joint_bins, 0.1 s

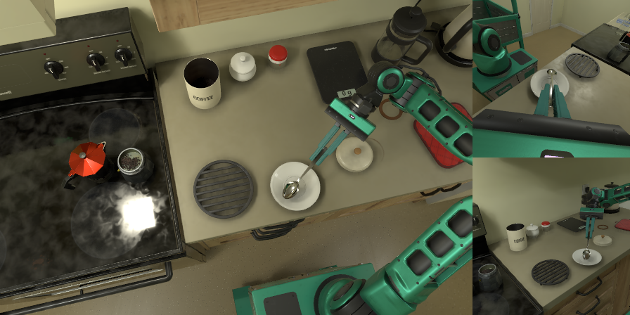R joints 61 45 59 99 -66 86 120, 667 -54 94, -46 65 -61, 82 58 1, 10. Camera 415 236 1023, 31 -7 -95, -22 -98 0

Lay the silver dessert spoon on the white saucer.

125 126 119 130 128 124 120 0
